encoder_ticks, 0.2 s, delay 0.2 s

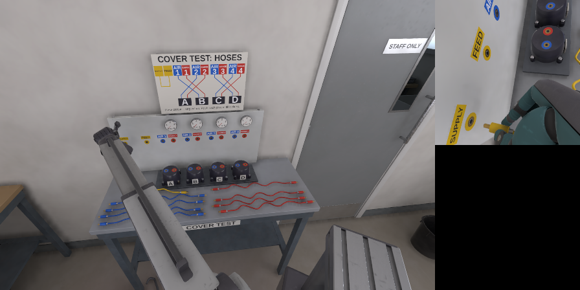R joints 26 94 272 -19 -65 153, 821 -444 1075, 81 -29 -51, -59 -40 -70, 0, tips 18 41 121, 16 62 122, 7 31 72, -7 28 68, -17 29 62. Torso joints 699. Base. Head -64 35. Camera -7 90 1696, 35 -74 -58, -90 -43 0
2343,3115,272,1831,1303,3788,0,18,41,121,16,62,122,7,31,72,-7,28,68,-17,29,62,699,0,0,2048,1316,2449

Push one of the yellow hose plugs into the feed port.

2343,3114,276,1831,1295,3799,0,20,70,104,22,30,108,7,32,72,-8,28,65,-15,30,65,699,0,0,2048,1316,2449
